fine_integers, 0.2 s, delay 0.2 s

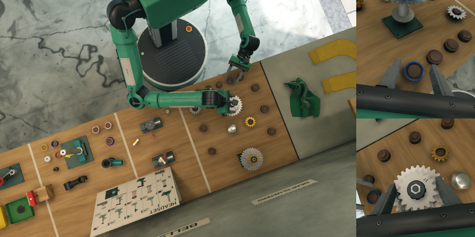R 620 43 131, 31 57 -76, 88 -48 -1, 72. L 491 132 47, 46 -62 -63, -80 -60 1, 54. Base. Camera 652 -293 1457, -8 4 -100, 48 88 0
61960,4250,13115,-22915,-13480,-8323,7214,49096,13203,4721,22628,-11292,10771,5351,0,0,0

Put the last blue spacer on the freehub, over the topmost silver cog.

61927,4254,13120,-22920,-13482,-8300,8514,49481,12553,3060,22637,-11303,10770,5351,2,-7,1
